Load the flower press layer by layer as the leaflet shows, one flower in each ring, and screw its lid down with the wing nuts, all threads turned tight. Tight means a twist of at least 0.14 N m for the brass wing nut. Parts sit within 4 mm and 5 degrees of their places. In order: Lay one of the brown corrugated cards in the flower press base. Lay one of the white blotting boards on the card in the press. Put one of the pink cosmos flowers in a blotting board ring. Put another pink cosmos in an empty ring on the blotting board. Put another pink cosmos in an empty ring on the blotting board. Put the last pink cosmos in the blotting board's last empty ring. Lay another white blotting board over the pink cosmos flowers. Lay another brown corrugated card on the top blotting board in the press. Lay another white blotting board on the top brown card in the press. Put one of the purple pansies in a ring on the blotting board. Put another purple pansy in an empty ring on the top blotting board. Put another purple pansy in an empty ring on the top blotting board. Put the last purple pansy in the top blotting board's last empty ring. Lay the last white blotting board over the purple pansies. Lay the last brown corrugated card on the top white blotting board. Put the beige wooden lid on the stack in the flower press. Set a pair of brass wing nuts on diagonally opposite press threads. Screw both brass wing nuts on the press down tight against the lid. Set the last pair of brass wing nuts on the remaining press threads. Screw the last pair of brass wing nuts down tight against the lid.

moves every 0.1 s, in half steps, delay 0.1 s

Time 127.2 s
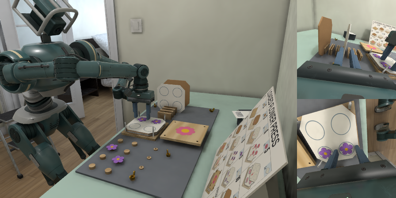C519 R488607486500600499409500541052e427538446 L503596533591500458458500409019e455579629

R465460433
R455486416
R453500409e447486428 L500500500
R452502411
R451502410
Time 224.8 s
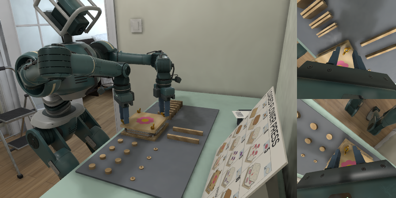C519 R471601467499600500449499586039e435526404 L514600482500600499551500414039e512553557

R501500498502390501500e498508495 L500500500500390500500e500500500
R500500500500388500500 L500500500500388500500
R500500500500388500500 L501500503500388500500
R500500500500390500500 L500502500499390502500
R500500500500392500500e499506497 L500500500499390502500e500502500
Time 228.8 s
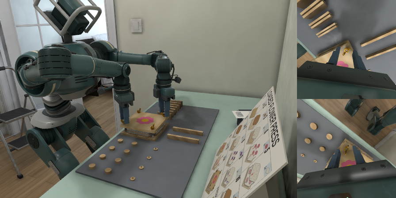C519 R471601467499600500449499586039e435526403 L514600482500600500551500414039e512553557

R500500500500388500500 L500500500500390500500e500500500
R500500500500388500500 L499502502500390500500
R500500500500390500500 L502500501500388500500
R500502500500390500500 L502500501499390502500
R500500500500390500500 L500500500499390502500e500502500
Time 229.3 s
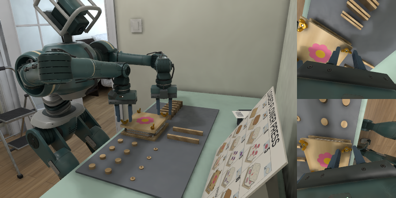C519 R471601467500600501400500498039e435529402 L514600482500600500600500501039e512554556

R500500500499390502500 L500500500500390500500
R500500500500398500500e500504500 L500500500500398500500
R500500500500436500500 L498500499500436500500
hold
L500500500500496500500
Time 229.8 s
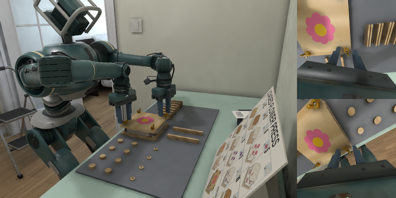C519 R471601467499600500432500427039e435531402 L514600482500600499569500573039e512556556

R500500500500500500487 L500500500500500500487
hold
L500500500
hold
R500500500500508500474 L500500500500508500474
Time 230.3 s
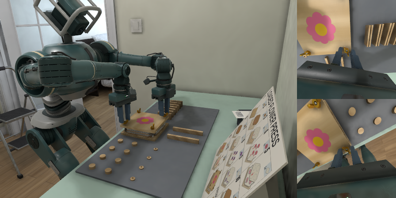C519 R471601467499600500432500427026e435531402 L514600482500600499568500573026e512556556

R500500500500548500500 L500500500500546500500
R500500500500588500500 L500500500500588500500
R500500500500606500500e499490502 L500500500500606500500e501490503
R502500501500610500500 L500500500500610500500
R502500501500612500500 L500500500500612500500
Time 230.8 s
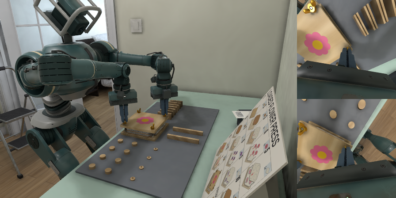C519 R471602467499600500401499483003e435530402 L514600482500600499599500517003e512555556

R502500501501610498500e497486501 L500500500500610500500
R502500501499610497500 L498500499500610500500
R502500501498610499500 L498500499500610500500
R502500501500610500500 L498500499500612500500
R502500501500610500500e500486504 L498500499500610500500e501490503
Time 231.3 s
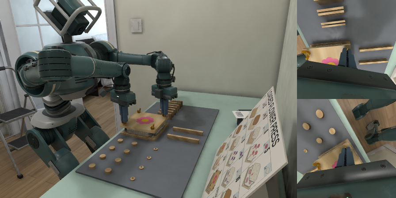C519 R471602467499600500436499577003e435527403 L514600482500600500564500423003e512554557

R502500501500600500500 L498500499500600500500
R502500501498588499500 L498500499500588500500
R502500501498562499500 L498500499500562500500
R502500501500534500500 L498500499500536500500
R502500501501514498500 L498500499500516500500
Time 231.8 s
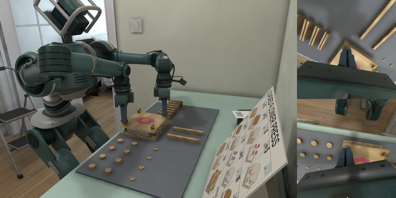C519 R471602467499600500508500600003e435525404 L514600482500600500492500400003e512552557

hold
R502500501500500500500
hold
R502500501501500498511 L497500501500500500511
hold
L500500500
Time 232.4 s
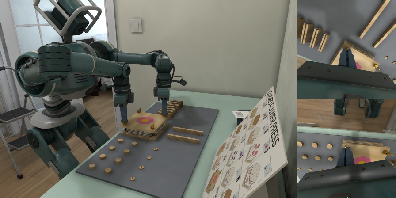C519 R471602467499600501512500599003e435524404 L514600482500600500488500401007e512552557

hold
R500500500500492500525 L500500500498492499525
R500500500500452500500 L500500500500452500500
R501500498500412500500e499506497 L502500501499412502500
R501500498500394500500 L500500500500394500500e500502500
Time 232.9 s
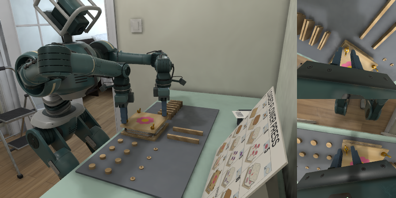C519 R471602467499600501497499600031e435525403 L514600482500600499503499400031e512553557

R500500500500390500500 L500500500500390500500
R498500499500388500500 L500500500500388500500
R500500500500390500500 L500500500500390500500e500500500
R500500500500390500500 L500500500500390500500
R500502500500390500500e502506501 L500500500500390500500
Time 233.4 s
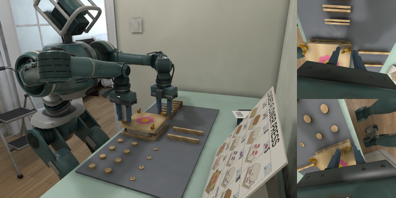C519 R471601467499600501413499549039e435528402 L514600482500600499587500451039e512554557

R500500500500388500500 L500500500499388502500
R500500500500388500500 L500500500499390502500
R500500500500390500500 L500500500502390501500e500500496
R500500500500398500500 L500500500502396501500
R500500500500438500500 L500500500500436500500
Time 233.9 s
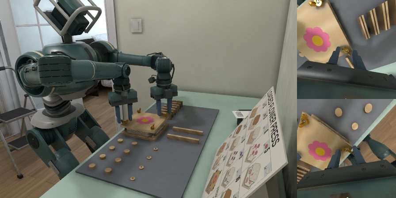C519 R471602467499600501414500448039e435531402 L514600482500600500586500551039e512555556

R500500500500478500500
hold
R500500500500500500487 L500500500500500500487
hold
hold
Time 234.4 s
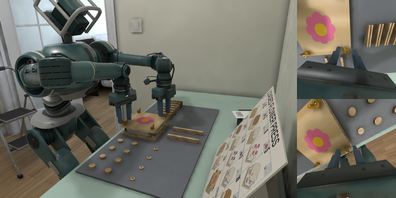C519 R471602467499600501432500427036e435532401 L514600482500600500568500573039e512555556

hold
R500500500500508500474 L500500500500508500474
R500500500500546500500e502490505 L500500500500546500500
R500500500500588500500 L500500500500588500500
R500500500500606500500 L500500500500608500500
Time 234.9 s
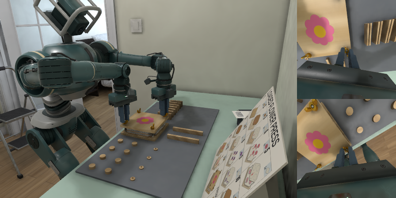C519 R471602467499600501422500438009e435531402 L514600482500600500578500562009e512555556

R500500500500610500500e500488504 L500500500500610500500
R502500501500610500500 L500500500500610500500
R502500501500610500500 L498500499498610499500
R502500501501612498500 L498500499500610500500e501490503
R502500501499612497500 L498500499500612500500
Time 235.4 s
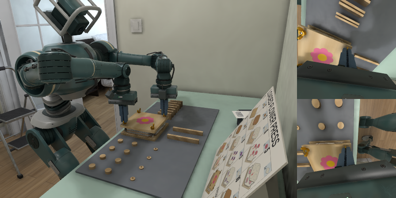C519 R471602466498600501406498534003e435529402 L514600482500600499594500465003e512554557

R502500501498610499500e503486508 L498500499500610500500
R502500501500608500500 L498500499500610500500
R502500501500600500500 L498500499500602500500
R502500501498588499500e500484504 L498500499500588500500
R502500501498562499500 L498500499500560500500
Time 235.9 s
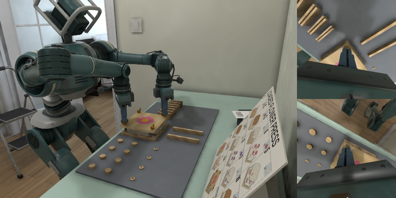C519 R470602467499600501480499598003e435526403 L514600482500600499520499402003e512553557

R503500499500534500511 L497500501500534500511
R503500499500514500500 L497500501500516500500
L500500500
R500500500500500500500
R500500500500492500525 L500500500500492500525
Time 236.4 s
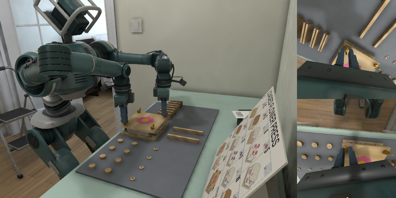C519 R471602467499600500512500599014e435524404 L514600482500600499488499401014e512553557

R500500500500454500500 L500500500500452500500
R500500500500412500500 L500500500500412500500e500498500
R500500500500394500500 L500500500499394502500
R500500500500390500500 L500500500499390502500
R500500500502390501500e499510497 L500500500500390500500
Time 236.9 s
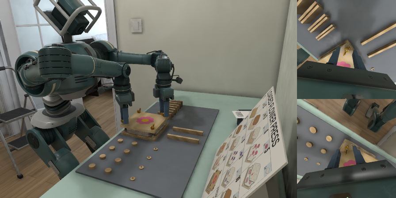C519 R471602466499600500458500591039e435526403 L514600482500600499542499409039e512553557

R500500500502388501500 L500500500500390500500e500502500
R500500500500390500500 L500500500502390501500
R500502500500390500500 L502500501502390501500
R500502500500390500500 L500500500500390500500e500502500
R500500500500390500500e499506497 L500500500500390500500
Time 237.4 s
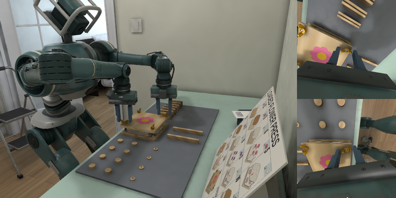C519 R471602467499600501400499509039e435529402 L514600482500600500600500491039e512554556

R500500500500390500500 L500500500500390500500
R500500500500398500500 L500500500500396500500
R500500500500436500500 L498500499499436502500
R500498500500478500500 L500500500500478500500
R500500500
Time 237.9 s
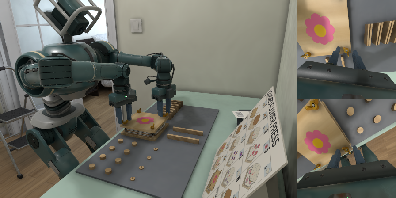C519 R471602467499600500431500428039e435532402 L514600482500600500569501572039e512556556

R500500500500500500487 L500500500500500500487
hold
hold
hold
R500500500500508500474 L500500500500508500474
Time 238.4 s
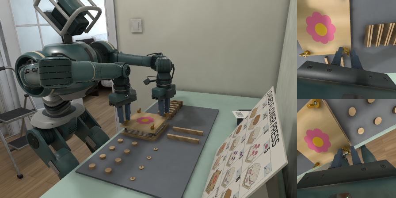C519 R471602467499600501432500427026e435532402 L514600482500600500568500573026e512556556

R500500500500546500500e498490499 L500500500500548500500
R500500500500588500500 L500500500500588500500
R500500500500608500500 L500500500500606500500
R500500500500610500500 L500500500500610500500e501490503
R502500501500612500500 L500500500500612500500
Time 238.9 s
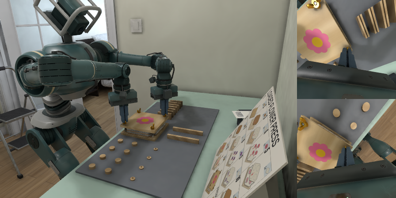C519 R471602466499600500404499473003e435530402 L514600482500600500596500527003e512555556

R502500501500612500500e500486504 L498500499500612500500
R502500501501610498500 L498500499500612500500
R502500501499610497500 L498500499500610500500
R502500501498610499500 L498500499500610500500
R502500501500608500500e500486504 L498500499500608500500e501492503
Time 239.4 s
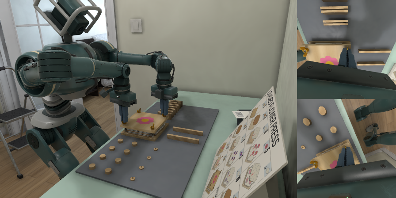C519 R470602467499600500429499570003e435528403 L514600482500600500571500430003e512554557

R502500501501602498500 L498500499500602500500
R502500501498588499500 L498500499500588500500
R503500499498560499500 L498500499500562500500
R503500499500534500500 L497500501500536500500
R503500499500514500500
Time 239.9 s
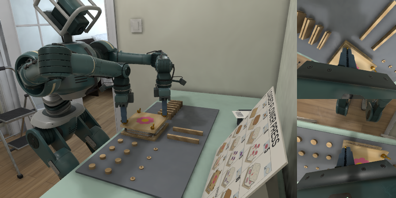C519 R470602467499600500505500600003e435525404 L514600482500600500495500400003e512552557

L498500499499504502500
hold
hold
R503500499501500498511 L498500499500500500511
hold
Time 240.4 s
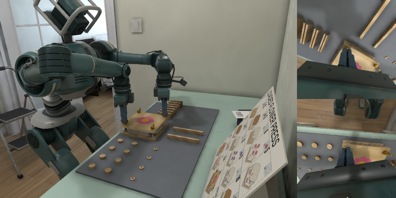C519 R470602467499600501511500599003e435525404 L514600482500600499488499401003e512553557

hold
hold
R500500500500492500525 L500500500500492500525
R500500500500454500500 L500500500500452500500
R500500500500412500500e502504501 L500500500500412500500e502500501
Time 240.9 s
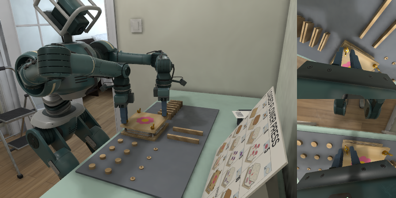C519 R471602467499600501505499600027e435525403 L514600482500600499495499400027e512553557

R500500500500394500500 L500500500500394500500
R500500500500390500500 L500500500500390500500
R500502500500390500500 L500500500499390502500e500502500
R500500500500390500500 L500500500500390500500
R500500500500388500500e502506501 L502500501500388500500
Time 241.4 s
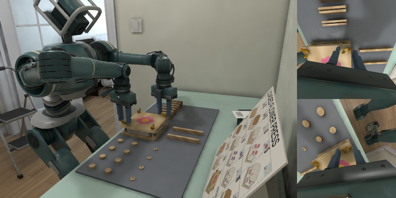C519 R471602467499600501418499558039e435528403 L514600482500600499582500442039e512553557

R500500500500390500500 L500500500500390500500
R500500500500390500500 L499500502500390500500
R500500500500390500500 L500500500500390500500e500500500
R500500500500390500500 L500500500499390502500
R500500500500398500500e499504497 L500500500499398502500
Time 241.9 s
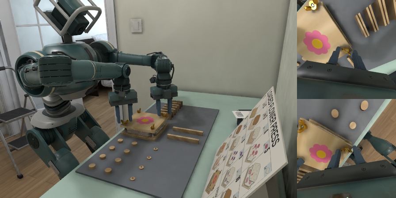C519 R471602467499600500409499458039e435531402 L514600482500600499591500542039e512555557

R500500500500436500500 L500502500500436500500
L500500500500476500500
hold
R500500500500500500487 L500500500500502500487
hold
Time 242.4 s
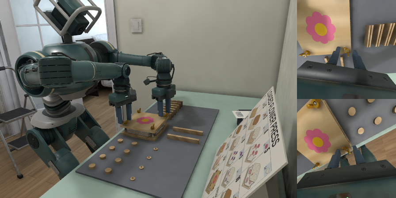C519 R471602467499600501432500427038e435531402 L514600482500600499568501573038e512555557

hold
hold
R500500500500508500474 L500500500500508500474
R500500500500546500500 L500500500500546500500
R500500500500588500500 L500500500500586500500
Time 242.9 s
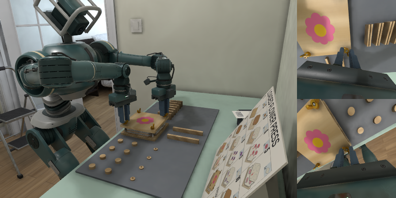C519 R471602467499600501427500431014e435531402 L514600482500600499573501568014e512555556

R500500500500608500500e499488502 L500500500500606500500
R500500500500610500500 L500500500500610500500
R502500501500610500500 L498500499500612500500
R502500501500606500500 L498500499500606500500
R502500501500580500500e500488504 L498500499500580500500e502490501
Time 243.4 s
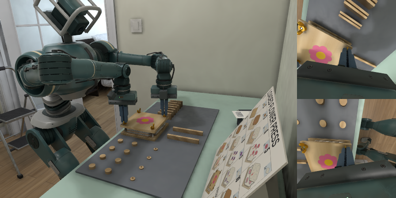C519 R471602467499600501403499524003e435529402 L514600482500600499597500476003e512555557

R502500501499550497500 L498500499500552500500
R502500501499526497500 L498500499500526500500
hold
R503500497500504500500
hold
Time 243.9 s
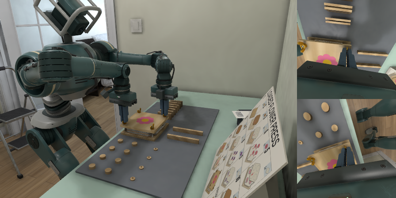C519 R470602467499600501415499553004e435528403 L515600482500600499585499447004e512553557

hold
R503500497498494499500 L497500501500494500500
R503500497498486499512 L497500501500486500512
R503500497500490500500 L497500501501490503500
hold
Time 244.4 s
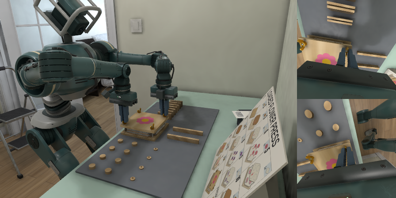C519 R471602467499600500412499548010e435528403 L514600482500600499588500452013e512553557

L500500500500500500500
R498496499501500498524 L501496503500500500524
R491472490500498500500 L506472511500498500500
R485446479 L510444524
R477436462498496499500 L517436544500496500500
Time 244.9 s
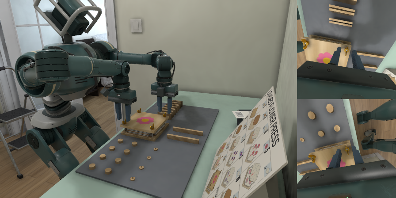C519 R470598465499600501412499547038e434527402 L515596484499600499588500453038e512552558

R468442448 L523442559500496500500
R461454436500496500500 L527454570500496500500
R457466430500494500500 L530466575500494500500
R460482434500494500500e419506466 L528482574
R465494444499496502500 L522494563502498501500
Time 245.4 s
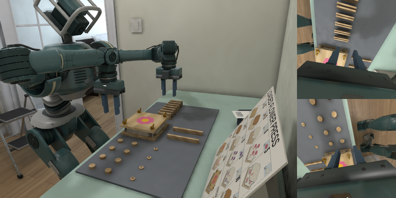C519 R460585449500600501410500543040e414524392 L522583501500600498590499457040e513547572

R480500466 L513500538502498501500
hold
L502500501
hold
hold
